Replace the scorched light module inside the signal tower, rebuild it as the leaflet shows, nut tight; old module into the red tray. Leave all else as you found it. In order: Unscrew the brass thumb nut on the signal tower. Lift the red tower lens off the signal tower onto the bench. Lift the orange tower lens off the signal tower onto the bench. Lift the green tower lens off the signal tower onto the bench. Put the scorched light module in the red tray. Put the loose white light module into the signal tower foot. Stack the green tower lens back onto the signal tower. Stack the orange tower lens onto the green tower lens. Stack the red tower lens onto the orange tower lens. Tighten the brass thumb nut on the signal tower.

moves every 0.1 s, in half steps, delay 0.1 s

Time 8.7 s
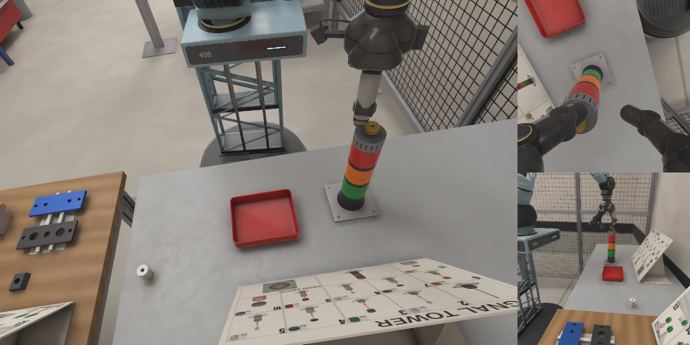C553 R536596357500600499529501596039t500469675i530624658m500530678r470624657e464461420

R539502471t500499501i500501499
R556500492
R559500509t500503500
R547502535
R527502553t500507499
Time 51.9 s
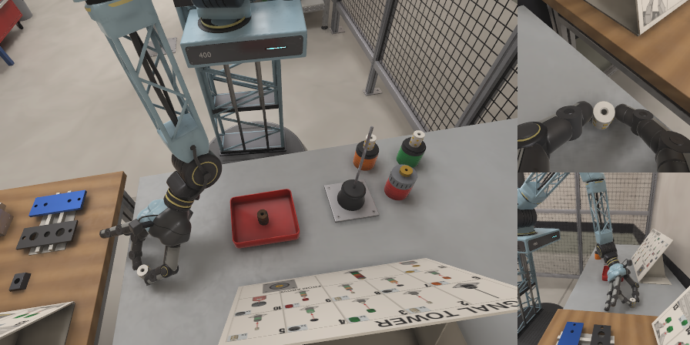C553 R415657305446564446425493566023t500476676i530624658m500522678r470620661e443501372

Rt500504499i500500499m500494498r500504497
Rt500508497i500499501m500488496r500501499
Rt500511496i500495504m500485494r500496503
R500498500i500493506r500492506
R500494500i500492506m500485495r500492506
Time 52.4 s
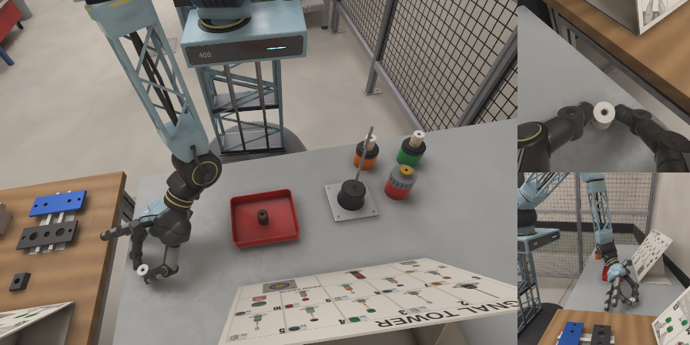C553 R415657305446564446425493566020t500477675i530617664m500520677r470617663e443501372

R500484500i500492506r500492506
R500472500i500493505r500492505
R508454503r500492505
R523434510i500498501r500492505
R550424518t500509497r500492505e535436552
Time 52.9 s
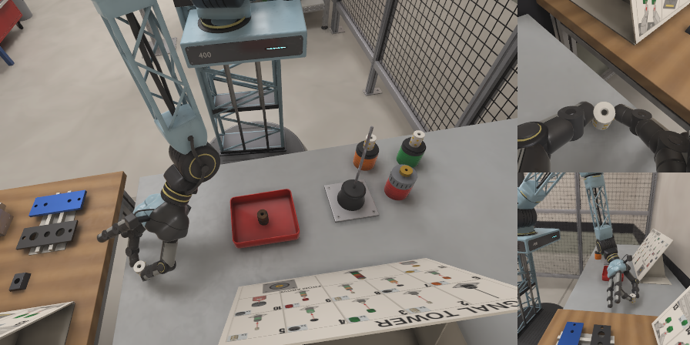C553 R416650306446564446425493566020t500477675i530608670m500520678r470606670e444496375

R583430529i500499500r500493504e547440550
R604440536i500497502r500496502
R617444540i500495503
R621444542i500495503r500499500
R623444543i500498501r500498501e562458548
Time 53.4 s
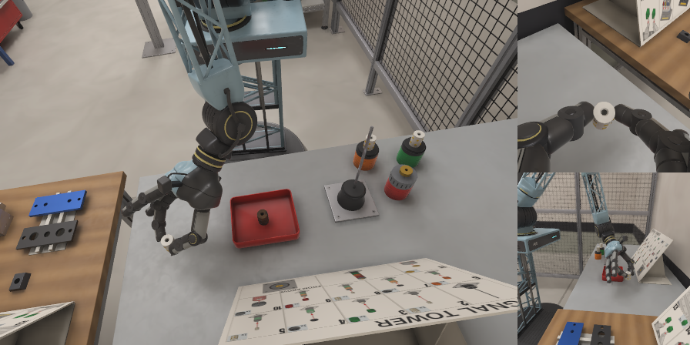C553 R439633314446564445425493566020t500477675i530604672m500520678r470599675e457482387

R623444543i500498501e555462549
R621444542i500498501r500497501e553466550
R623446545e551470550
R623444543e547472548
R623444543e544476545
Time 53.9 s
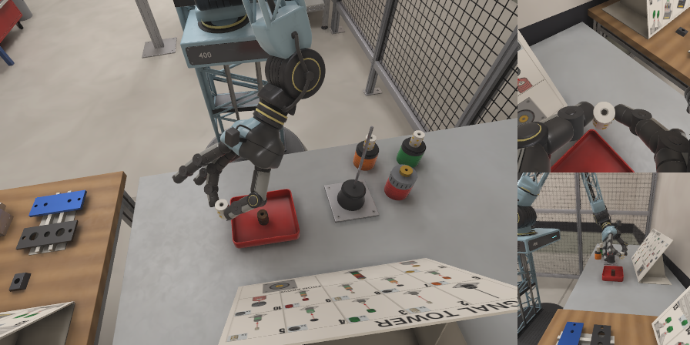C553 R470619325446564445425493566020t500477675i530601674m500520678r470595676e471472400

R623444543e542480541
R623446543e539484536
R623444543
R621446542
R623444543
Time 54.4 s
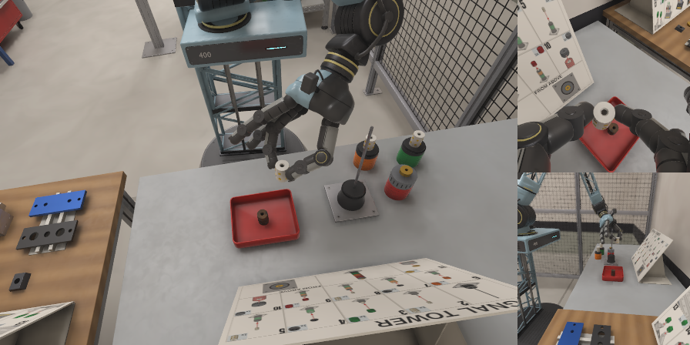C553 R501605335446564445425493566020t500477675i530601674m500520678r470595676e481467411

R623444541
R621444541
R613450539
R600456535
R579466526
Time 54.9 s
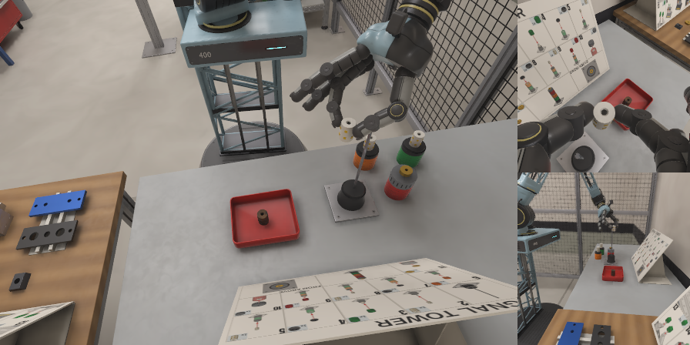C553 R531591346446564446425493566020t500477675i530601674m500520678r470595676e491466416

R554474518
R531486511
R513494506
hold
hold
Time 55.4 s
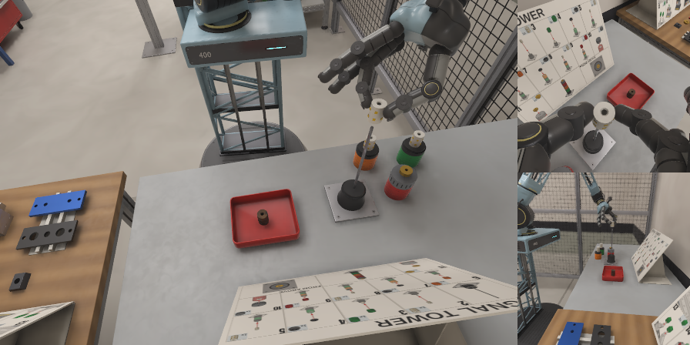C553 R541587349446564446425493566020t500477675i530601674m500520678r470595676e495467417

hold
R498502498
R499506496
R498512498
R500516500
R500520500
R500526500
